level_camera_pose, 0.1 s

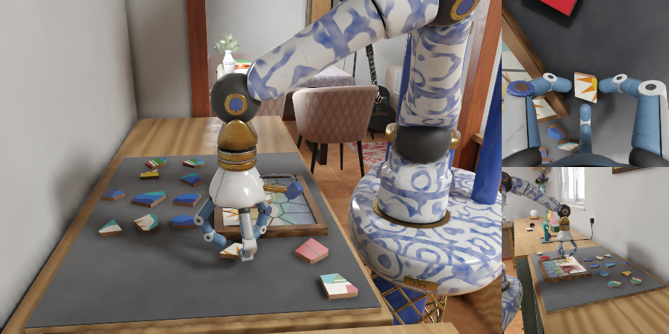R -22 383 594, 0 100 0, -70 0 -72, 44, tips 0 -31 133, 26 15 132, -26 15 132. Base. Camera 407, 0 37 93, 100 0 0
R495596399500600500430500428044t500500500i500500500m500500500 B500500500

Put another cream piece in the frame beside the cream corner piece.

R495597399500600500430500428045m499500500
